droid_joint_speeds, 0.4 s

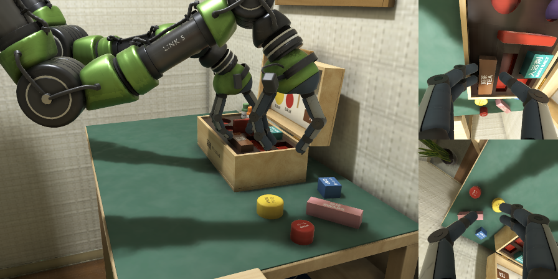R joints 16 21 100 -20 -85 -153, 594 -407 172, 0 0 -100, -67 74 0, 37, tips 0 -27 145, 12 27 147, -12 27 146. L joints -38 30 72 -23 -62 -140, 618 -156 111, 9 -11 -99, 99 -5 10, 36, tips 0 27 145, 12 -26 146, -12 -26 146. Torso joints 634. Base. Camera 269 -938 397, 31 89 -34, 94 -34 0

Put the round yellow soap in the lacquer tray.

[0.00, 0.00, 0.00, 0.00, 0.00, 0.00, 0.71, 0.000, 0.000, 0.000, 0.000, 0.000, 0.000, 0.000, 0.000, 0.000, 0.00, 0.02, 0.08, 0.02, -0.09, -0.05, 0.71, 0.000, 0.000, 0.000, 0.000, 0.000, 0.000, 0.000, 0.000, 0.000, 0.000, 0.000, 0.000, 0.000]
